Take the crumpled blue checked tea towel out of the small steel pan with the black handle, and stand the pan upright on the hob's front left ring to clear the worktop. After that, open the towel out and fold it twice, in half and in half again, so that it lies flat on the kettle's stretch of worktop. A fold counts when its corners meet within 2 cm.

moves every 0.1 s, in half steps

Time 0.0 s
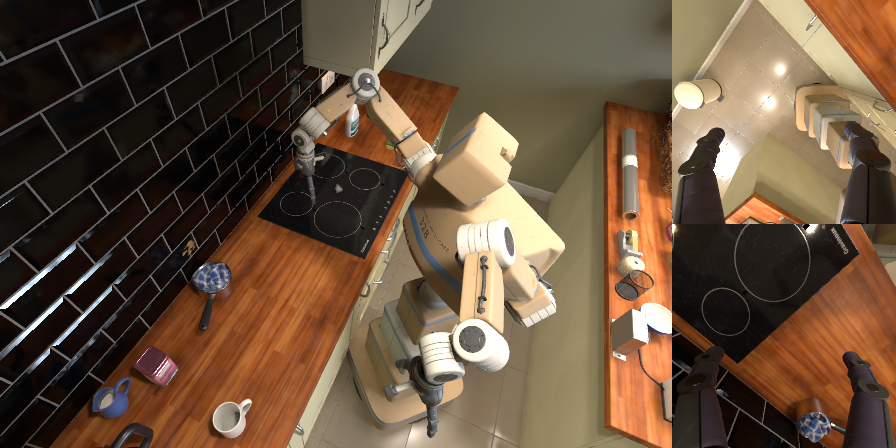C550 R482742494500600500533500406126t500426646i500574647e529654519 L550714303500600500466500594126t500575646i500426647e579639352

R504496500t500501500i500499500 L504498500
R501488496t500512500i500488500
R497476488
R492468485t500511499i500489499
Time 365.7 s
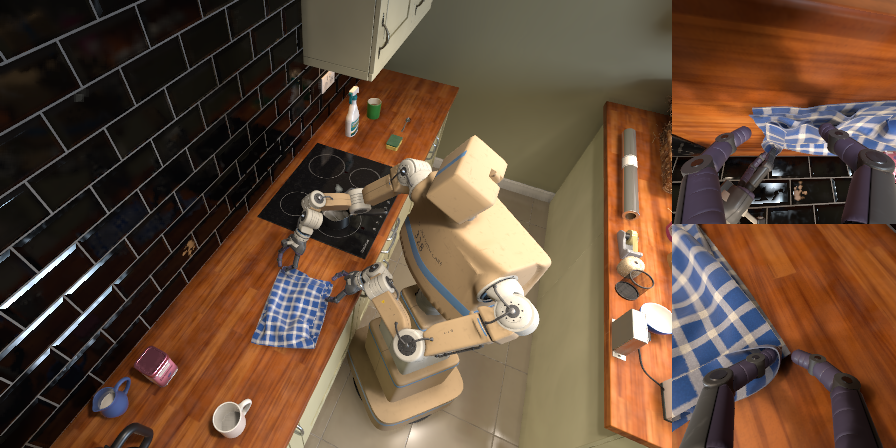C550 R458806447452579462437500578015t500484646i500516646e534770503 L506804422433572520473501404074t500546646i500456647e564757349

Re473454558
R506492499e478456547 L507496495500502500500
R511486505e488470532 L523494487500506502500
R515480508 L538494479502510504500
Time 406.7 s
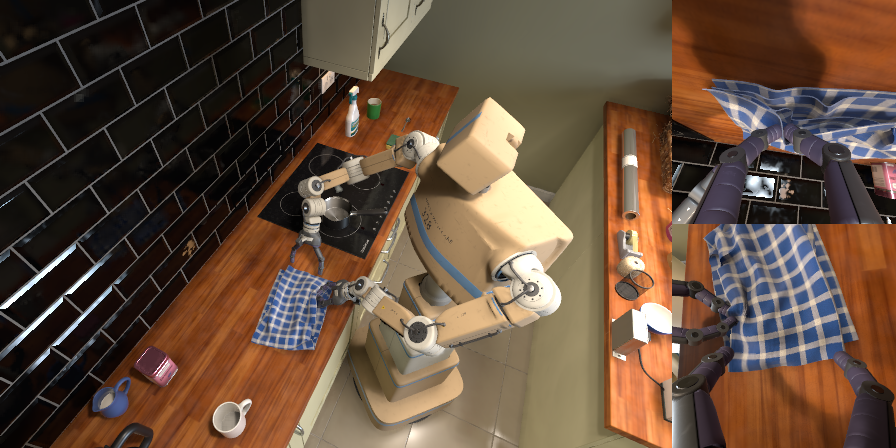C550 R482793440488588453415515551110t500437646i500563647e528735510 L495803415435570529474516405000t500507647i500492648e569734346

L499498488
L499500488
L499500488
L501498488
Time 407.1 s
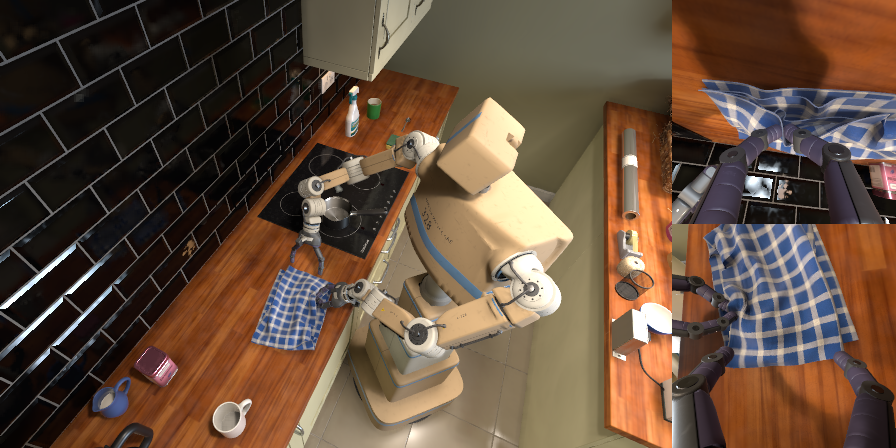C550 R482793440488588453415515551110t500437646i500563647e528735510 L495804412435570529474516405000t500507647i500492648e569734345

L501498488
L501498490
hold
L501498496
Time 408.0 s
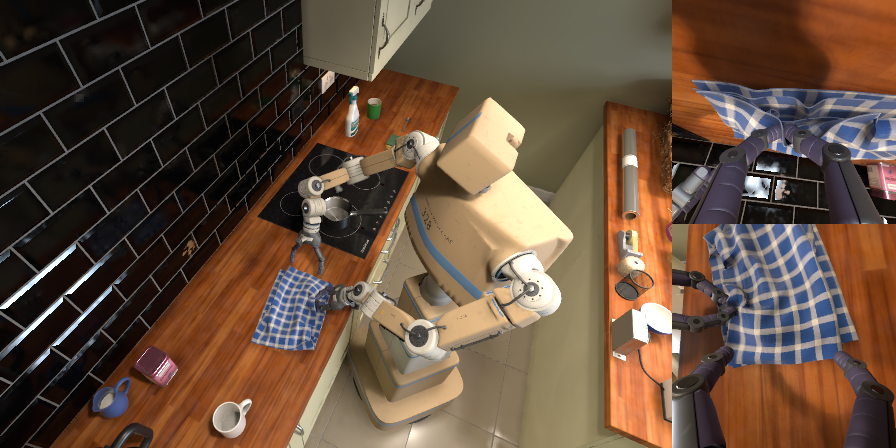C550 R482793440488588453415515551110t500437646i500563647e528735510 L494804411435570529474516405000t500507647i500492648e569734344

L505498511
L505498511
L505498509
L507498507
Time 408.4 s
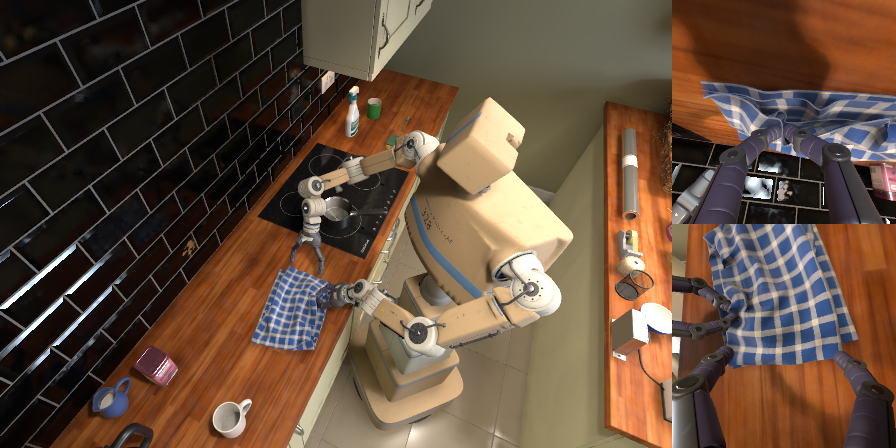C550 R482793440488588453415515551110t500437646i500563647e528735510 L494804413435570529474516405000t500507647i500492648e569734346

L505498505
hold
hold
hold
L506500497
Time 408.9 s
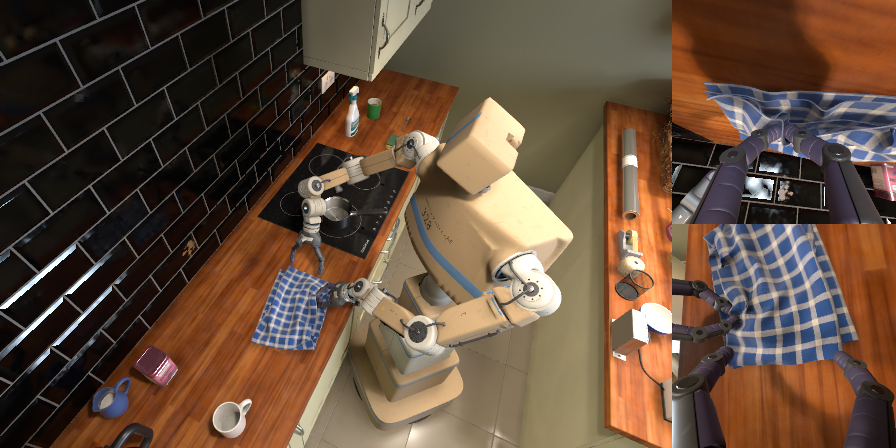C550 R482793440488588453415515551110t500437646i500563647e528735510 L495804414435570529474516405000t500507647i500492648e569734347

L508506497
L508506501
L509504505
L507500507
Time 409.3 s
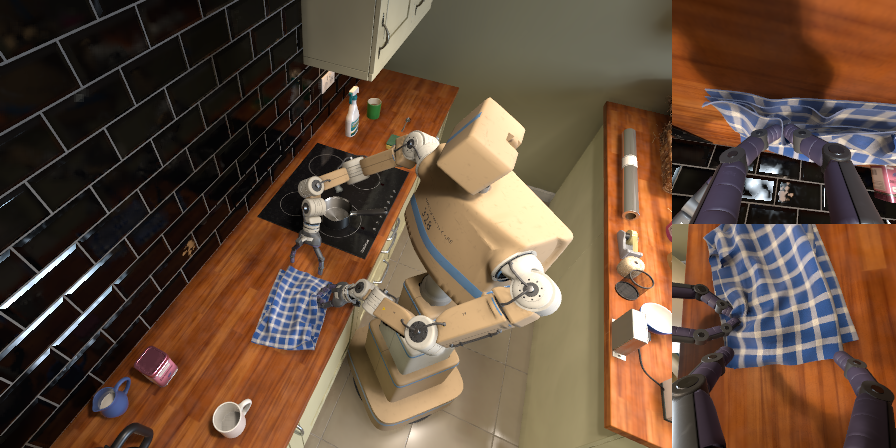C550 R482793440488588453415515551110t500437646i500563647e528735510 L496806414435570529474516405000t500507647i500492648e570735347

L507498509
L507498509
L507498509
hold
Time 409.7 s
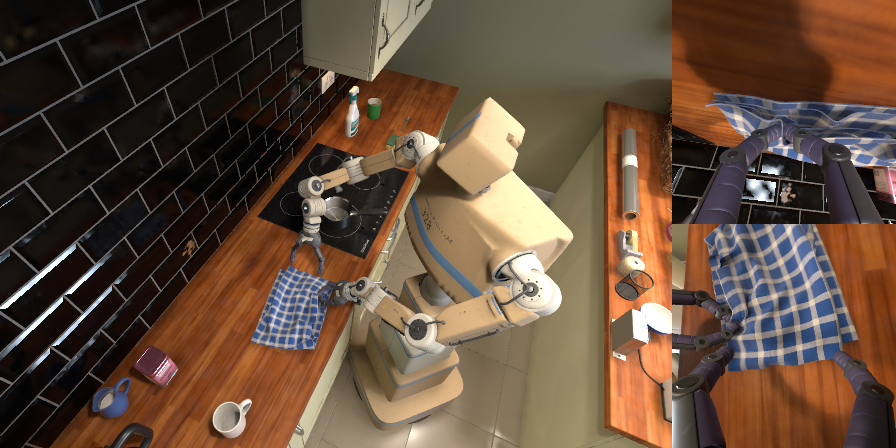C550 R482793440488588453415515551110t500437646i500563647e528735510 L497806416435570529474516405000t500507647i500492648e570736349

hold
hold
hold
L502490500
L502484500
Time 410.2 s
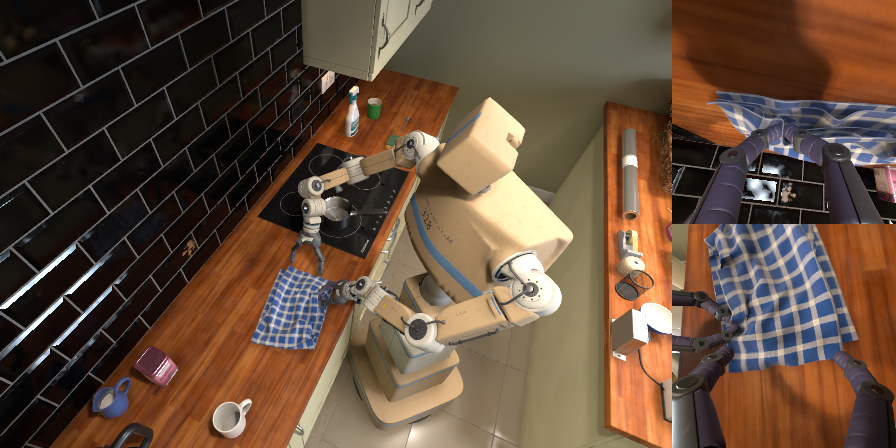C550 R482793440488588453415515551110t500437646i500563647e528735510 L497805417435570529474516405000t500507647i500492648e570735349

L500482500
L500484500
L500482498
L500482498
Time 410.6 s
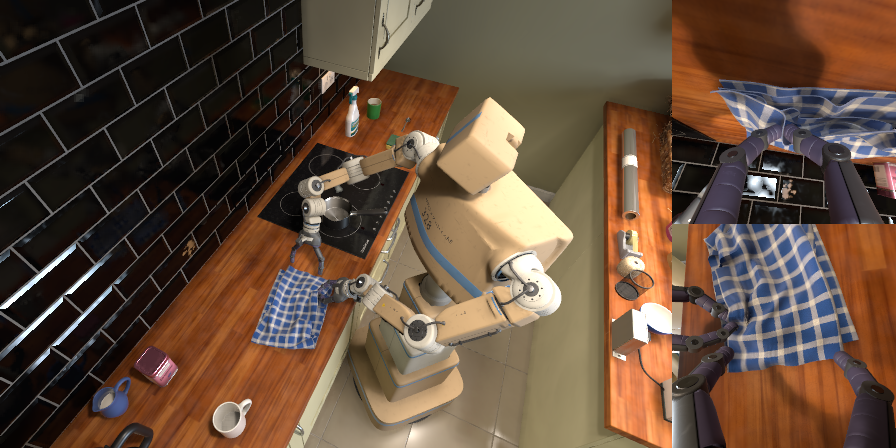C550 R482793440488588453415515551110t500437646i500563647e528735510 L496802417435570529474516405000t500507647i500492648e569735348

L500482500
L502484500
L502488500
hold
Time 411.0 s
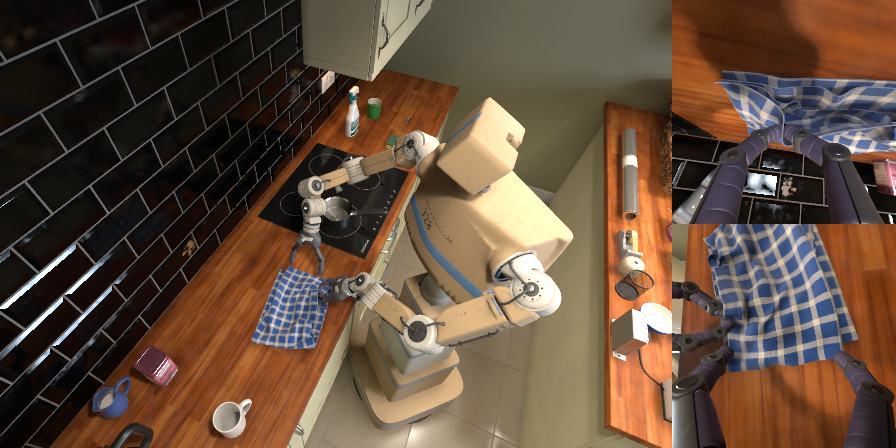C550 R482793440488588453415515551110t500437646i500563647e528735510 L496800417435570529474516405000t500507647i500492648e568734347

hold
hold
L504504498
L503512496
L503516496
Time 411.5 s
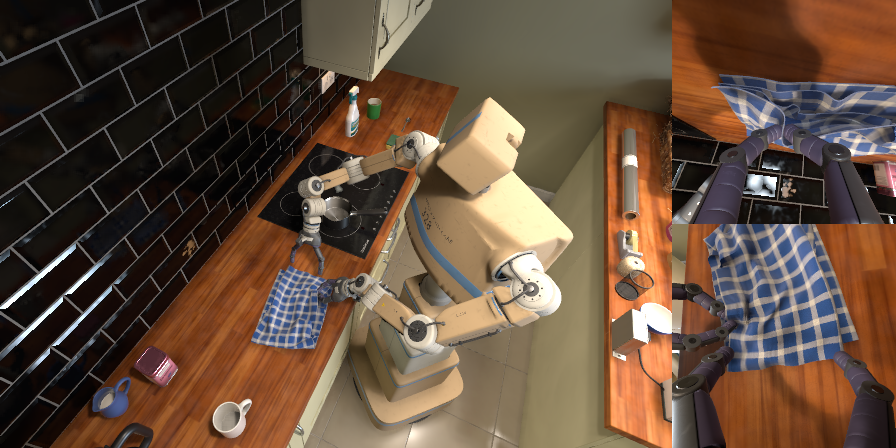C550 R482793440488588453415515551110t500437646i500563647e528735510 L495802417435570529474516405000t500507647i500492648e569734347

L503516496
L506514497
L506512499
L506506503
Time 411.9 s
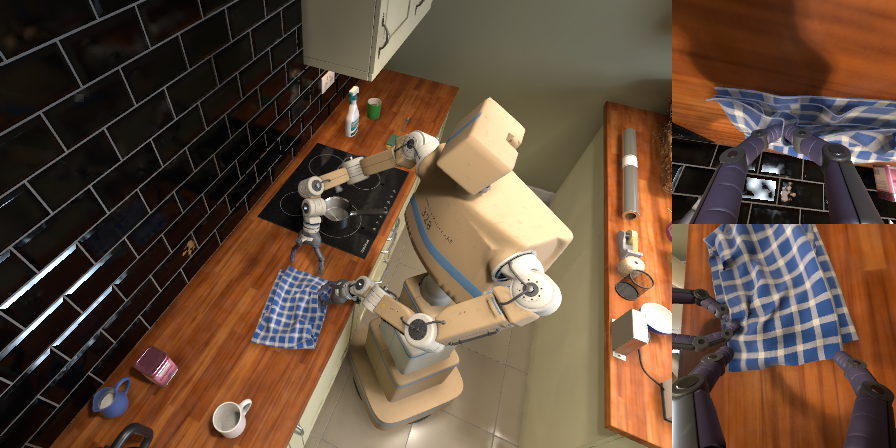C550 R482793440488588453415515551110t500437646i500563647e528735510 L496806417435570529474516405000t500507647i500492648e570735349

L505502507
L505498509
L507498511
L507498509
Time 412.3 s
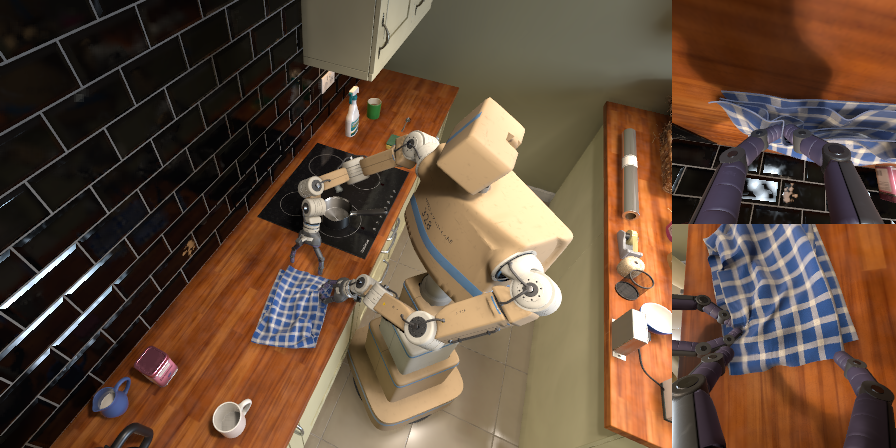C550 R482793440488588453415515551110t500437646i500563647e528735510 L497806419435570529474516405000t500507647i500492648e570736351

L507498509
hold
hold
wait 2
L502490498
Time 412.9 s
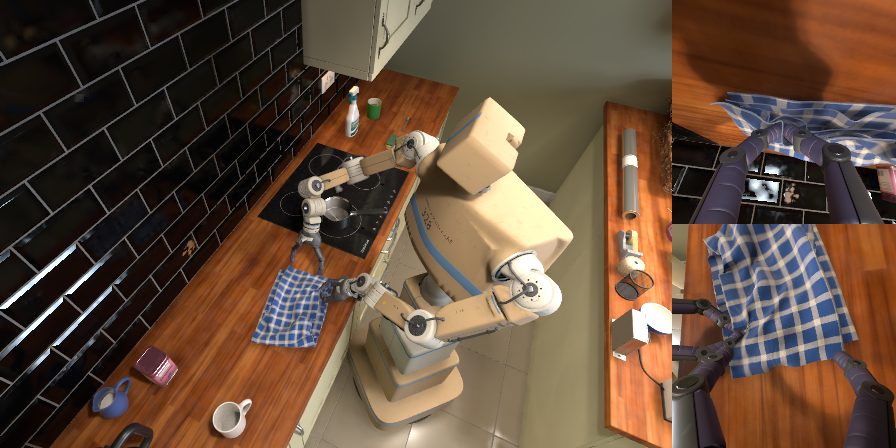C550 R482793440488588453415515551110t500437646i500563647e528735510 L497806420435570529474516405000t500507647i500492648e570736352

L500482498
L500478498
L500478498
L500478496
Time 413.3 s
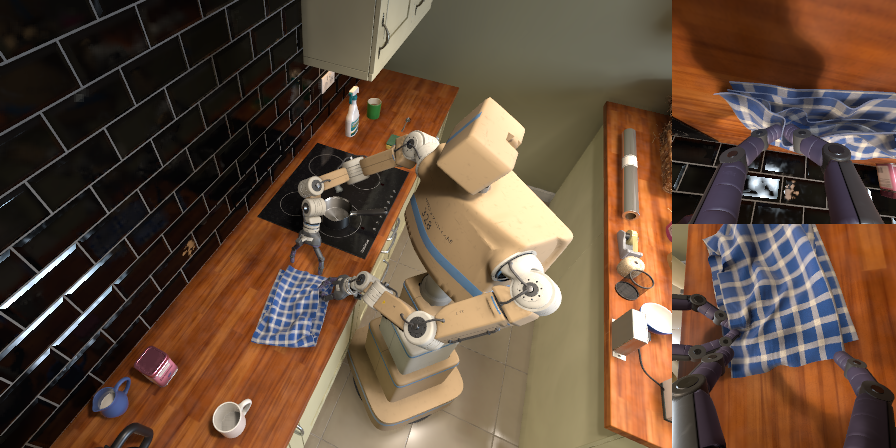C550 R482793440488588453415515551110t500437646i500563647e528735510 L497803420435570529474516405000t500507647i500492648e569735350

L498478496
L497480494
L497480494
L497480494
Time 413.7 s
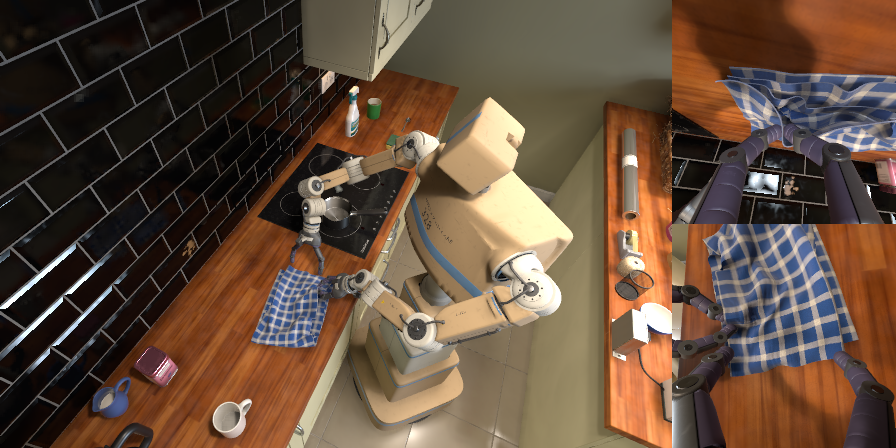C550 R482793440488588453415515551110t500437646i500563647e528735510 L495799419435570529474516405000t500507647i500492648e568734348

L498480496
L500486496
hold
hold
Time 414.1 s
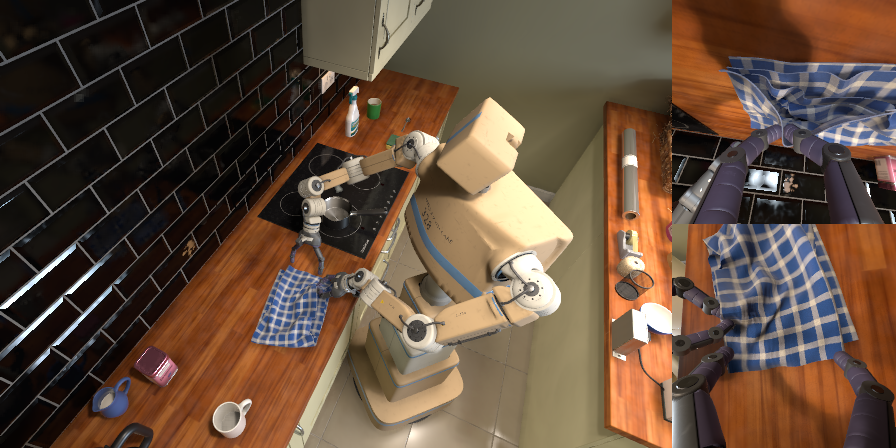C550 R482793440488588453415515551110t500437646i500563647e528735510 L495797419435570529474516405000t500507647i500492648e568733347

hold
L501498494
L501498490
L501496488
L501496490
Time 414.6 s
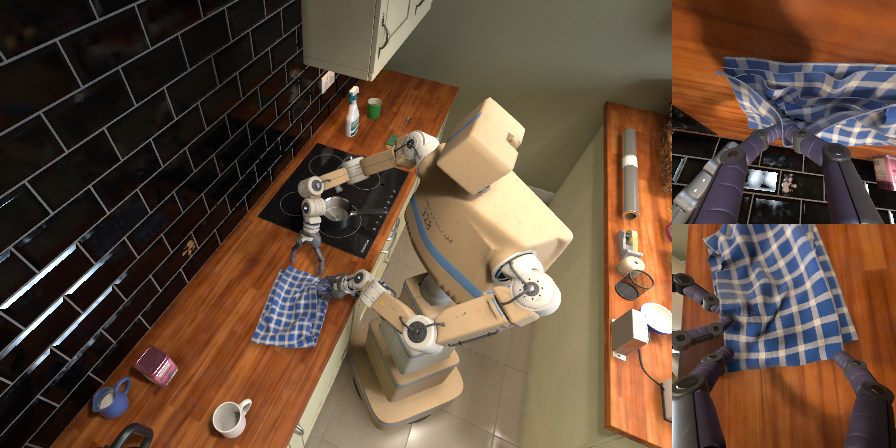C550 R482793440488588453415515551110t500437646i500563647e528735510 L494797417435570529474516405000t500507647i500492648e568733346

L499496488
L499496488
L501496492
hold
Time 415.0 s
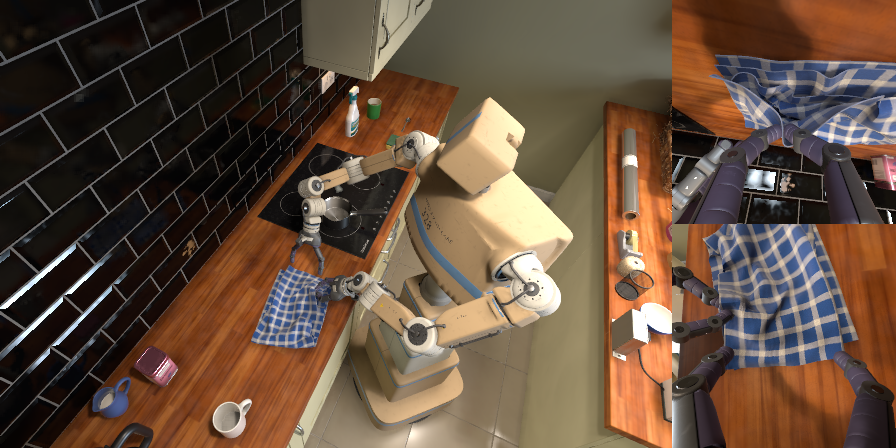C550 R482793440488588453415515551110t500437646i500563647e528735510 L494797415435570529474516405000t500507647i500492648e568733345

hold
L506500499e494494503
L506506499
L508508499
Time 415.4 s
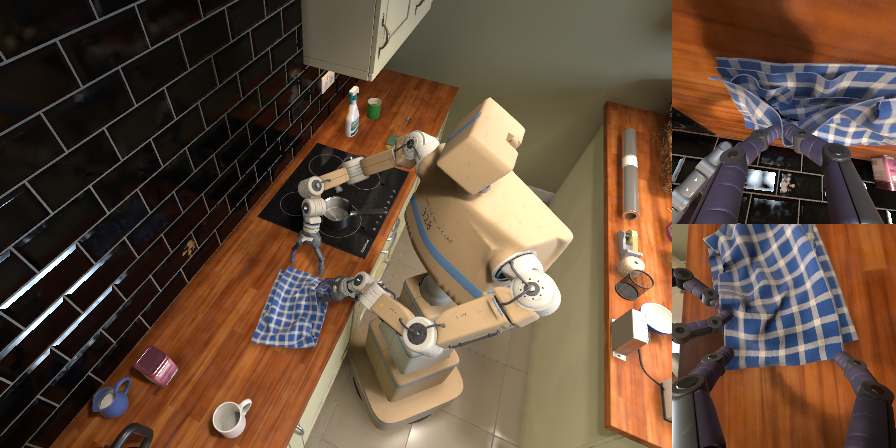C550 R482793440488588453415515551110t500437646i500563647e528735510 L494797415435570529474516405000t500507647i500492648e567732345

L508508497
L508506497
L506506497
L506504499
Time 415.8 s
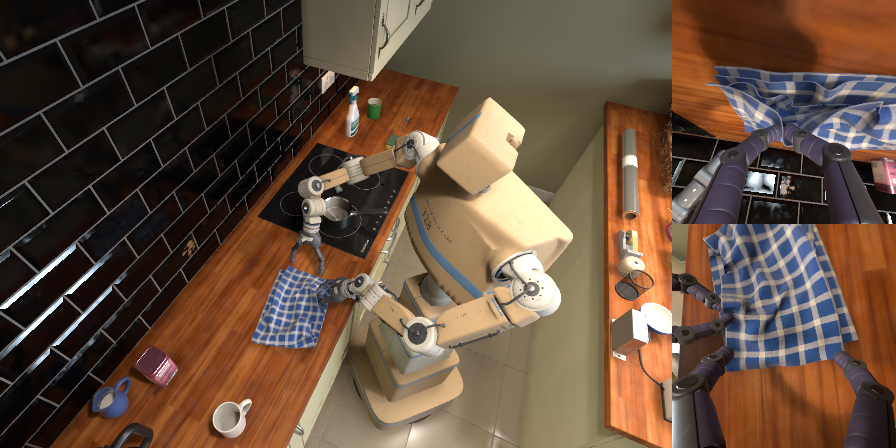C550 R482793440488588453415515551110t500437646i500563647e528735510 L495799415435570529474516405000t500507647i500492648e568733345

L504500500
hold
hold
hold
L502490498
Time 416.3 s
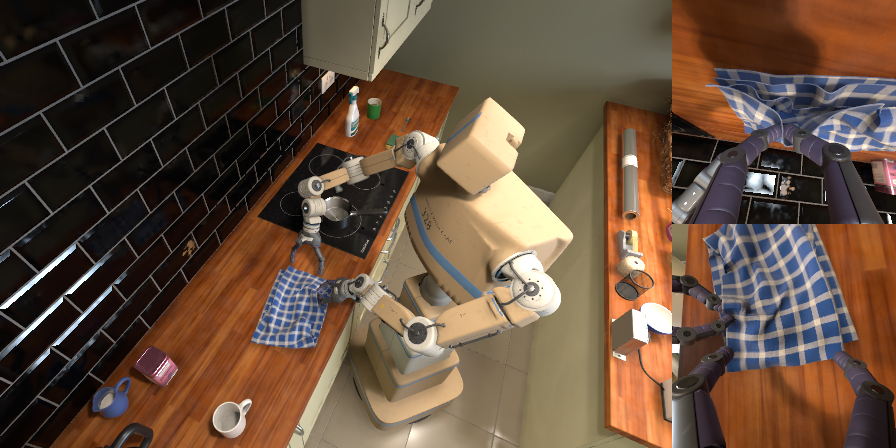C550 R482793440488588453415515551110t500437646i500563647e528735510 L495800415435570529474516405000t500507647i500492648e568733345

L500484498
L500482500
L500482502
L500482500
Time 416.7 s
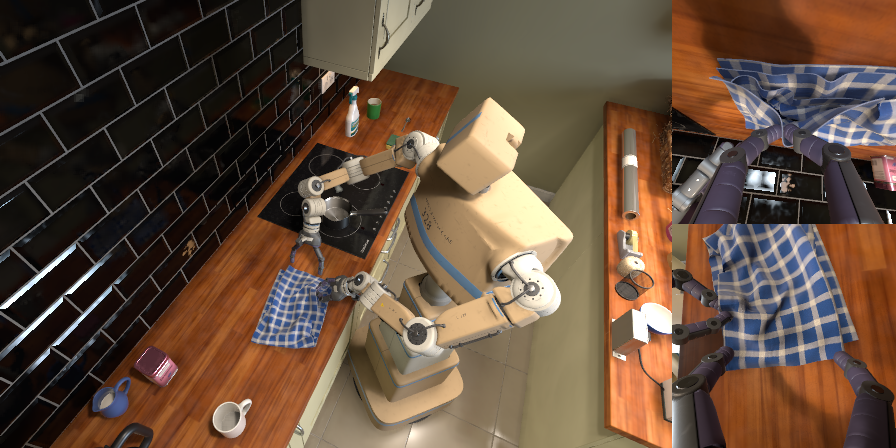C550 R482793440488588453415515551110t500437646i500563647e528735510 L494797415435570529474516405000t500507647i500492648e567732345

L498482498
L497482494
L497482494
L495484493
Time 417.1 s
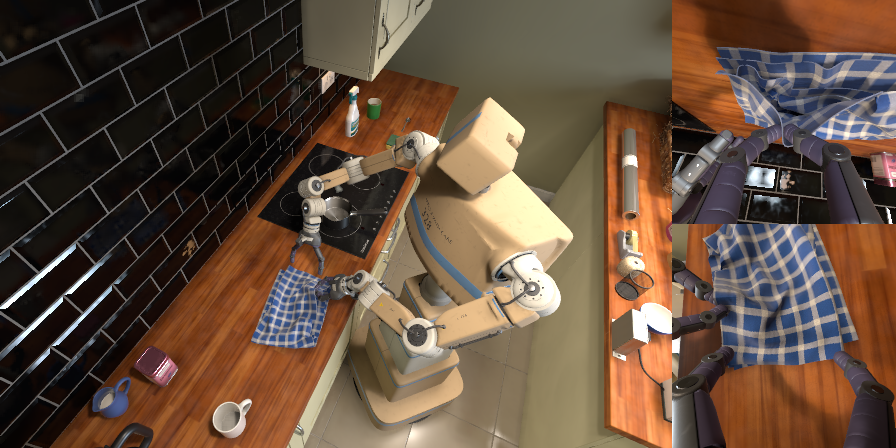C550 R482793440488588453415515551110t500437646i500563647e528735510 L493794415435570529474516405000t500507647i500492648e567731344

L495486493
L499490494
hold
hold
hold
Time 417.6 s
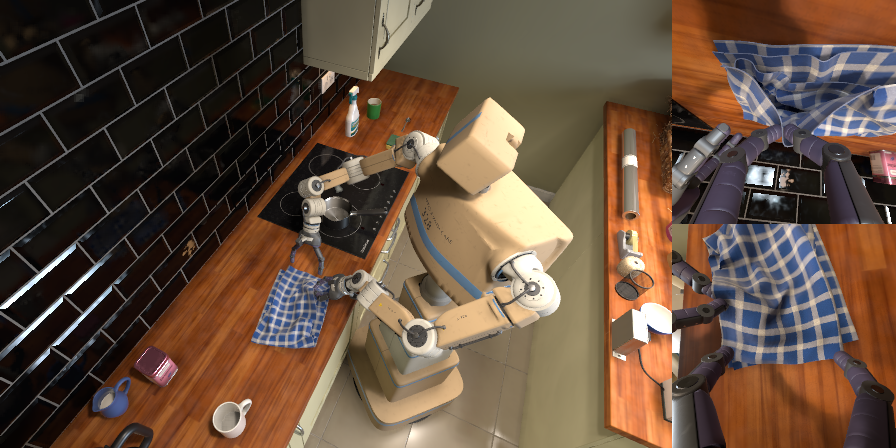C550 R482793440488588453415515551110t500437646i500563647e528735510 L492792414435570529474516405000t500507647i500492648e566731343

R515502508 L502492500
R529506519 L500486502
R535508526 L500482504
R537508526 L500482504
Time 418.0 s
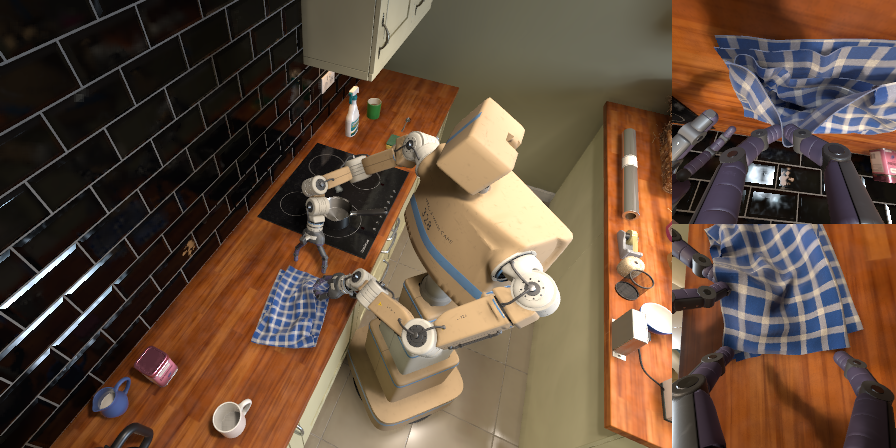C550 R486794444487588453415515551110t500437646i500563647e532736514 L492791414435570529474516405000t500507647i500492648e566730343

R535510524 L499482504
R535510522 L498482502
R533508522 L498484502
R531508520 L498484502
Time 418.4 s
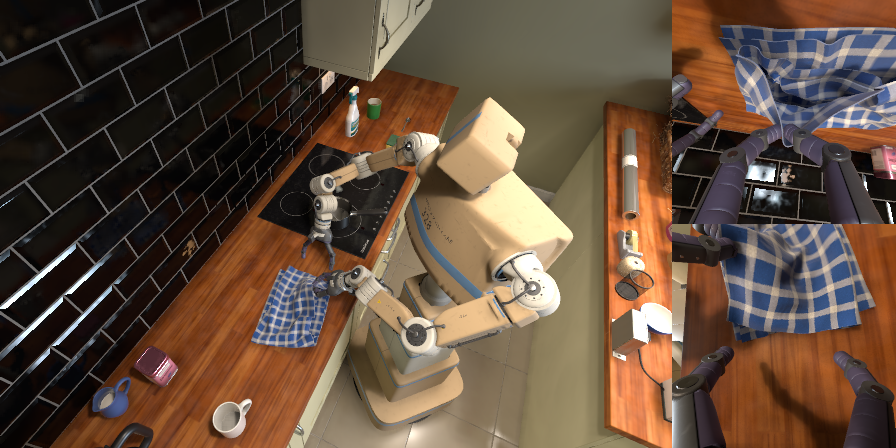C550 R493797449488588453415515551110t500437646i500563647e538737520 L491788415435570529474516405000t500507647i500492648e565729344

R520504514
hold
hold
R502496498
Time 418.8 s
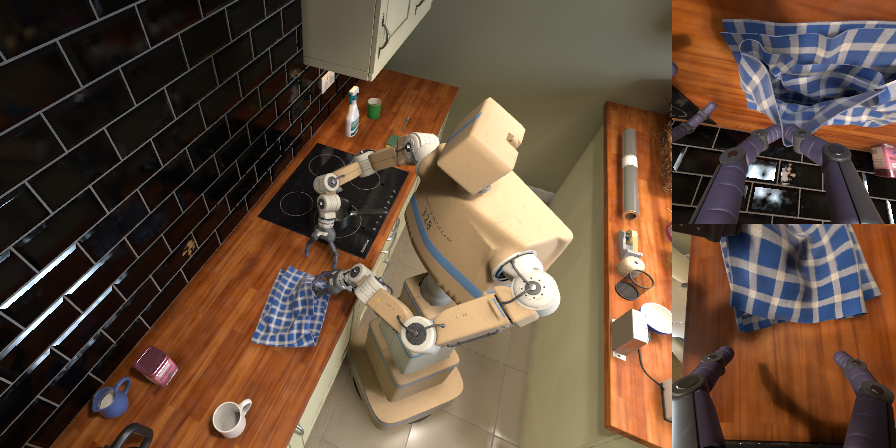C550 R495798450487588453415515551110t500437646i500563647e540737522 L491787416435570529474516405000t500507647i500492648e565729344

hold
hold
L506498503
L507502505
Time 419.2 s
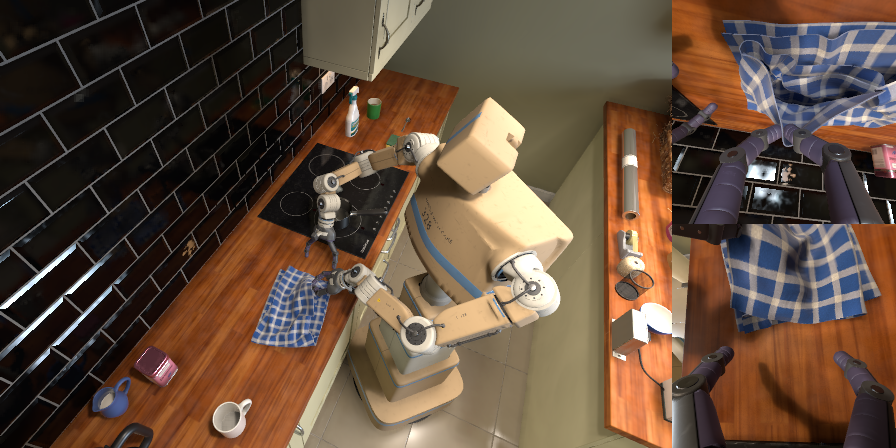C550 R495798450488588453415515551110t500437646i500563647e540737522 L491787416435570529474516405000t500507647i500492648e565729344

L507504507
L507504507
L507504505
L506506503
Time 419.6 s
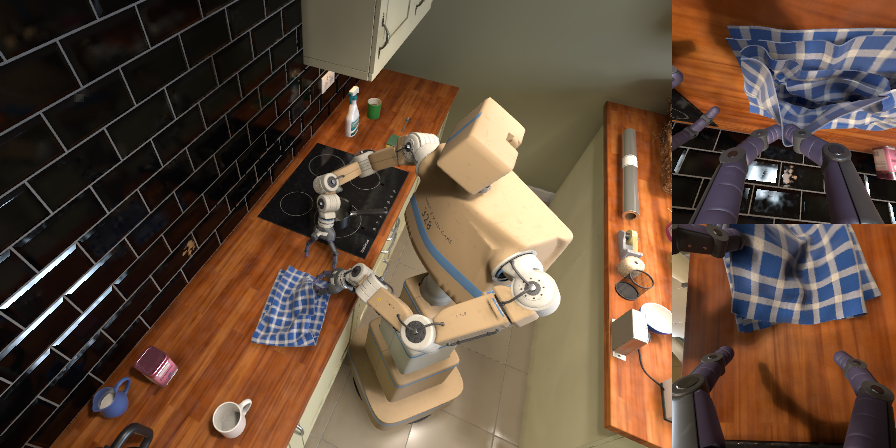C550 R495798450488588453415515551110t500437646i500563647e540737522 L492789418435570529474516405000t500507647i500492648e565730345

L506506501
L506506501
hold
L504500500
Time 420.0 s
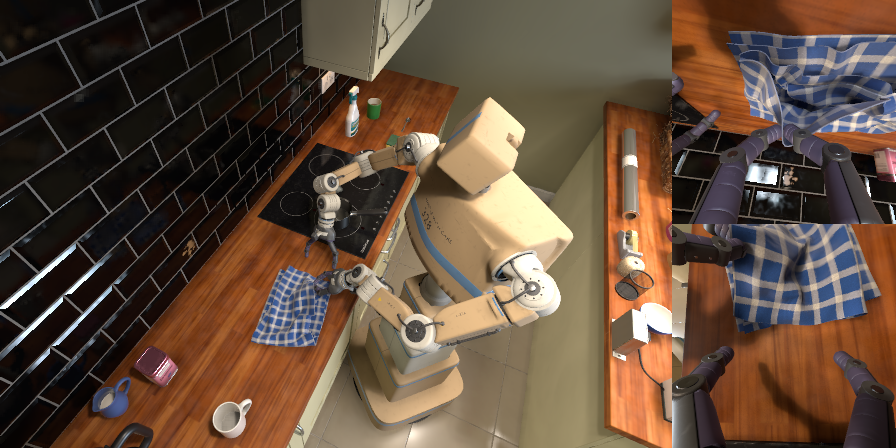C550 R495798450488588453415515551110t500437646i500563647e540737522 L492790418435570529474516405000t500507647i500492648e566730346

hold
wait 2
L506504497
L509510495
L511514493
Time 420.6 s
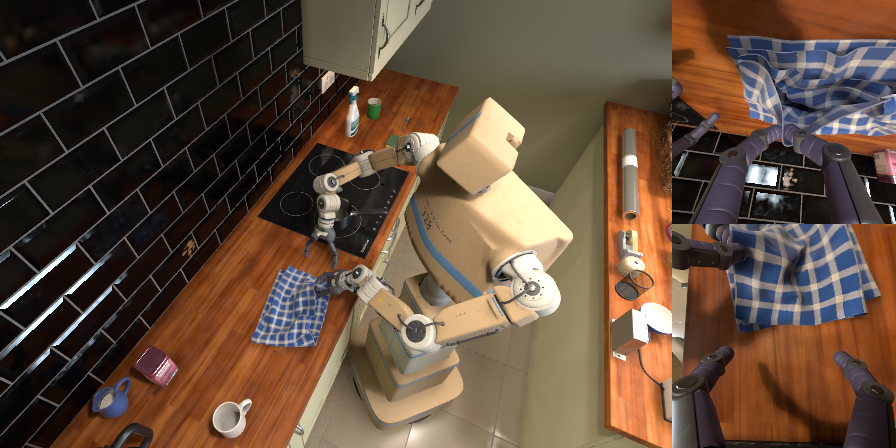C550 R495798450488588453415515551110t500437646i500563647e540737522 L493792418435570529474516405000t500507647i500492648e566731346

L511514493
L509514493
L509512491
L509512491
